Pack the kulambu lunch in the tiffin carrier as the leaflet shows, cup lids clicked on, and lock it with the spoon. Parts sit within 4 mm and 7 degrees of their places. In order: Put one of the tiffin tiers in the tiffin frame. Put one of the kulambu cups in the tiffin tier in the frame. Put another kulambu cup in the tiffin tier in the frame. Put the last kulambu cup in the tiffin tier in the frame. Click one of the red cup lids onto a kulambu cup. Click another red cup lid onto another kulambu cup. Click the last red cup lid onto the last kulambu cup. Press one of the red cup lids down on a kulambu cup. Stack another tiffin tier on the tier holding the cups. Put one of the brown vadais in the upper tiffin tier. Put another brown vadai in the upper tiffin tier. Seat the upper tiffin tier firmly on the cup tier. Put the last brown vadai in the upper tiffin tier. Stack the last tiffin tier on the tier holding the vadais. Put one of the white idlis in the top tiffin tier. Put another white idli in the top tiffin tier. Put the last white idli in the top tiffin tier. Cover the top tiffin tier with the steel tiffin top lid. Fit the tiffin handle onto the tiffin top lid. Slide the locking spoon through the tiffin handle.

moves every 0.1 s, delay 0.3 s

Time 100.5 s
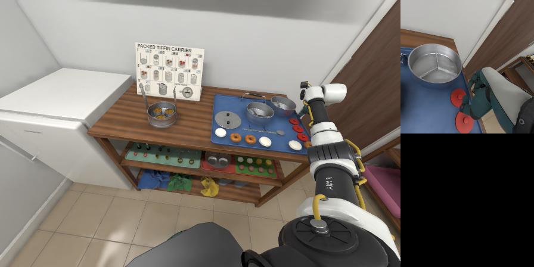C547 R644610392489599511573500568010t517529606i518565608m506543574r490540566l478539559e596576297 E475540

R499520496
R499519497
R498516497
R498512497
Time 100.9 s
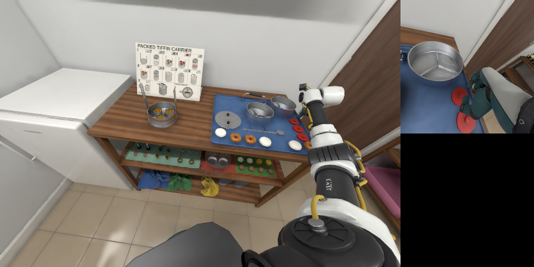C547 R644614391489599511573500568010t517529606i518565608m506543574r490540566l478539559e596577296 E475540

R499509497
R499506497
R499502498
hold
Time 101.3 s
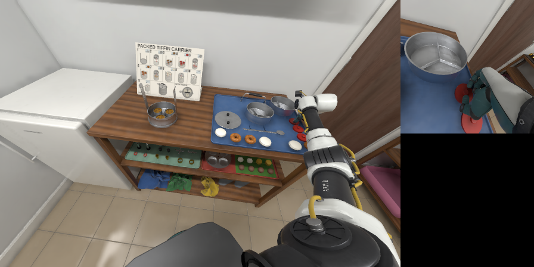C547 R644621391489599511573500568010t517529606i518565608m506543574r490540566l478539559e595580295 E475540

hold
Rt500501500i500499500
Rt500505500i500495500
hold
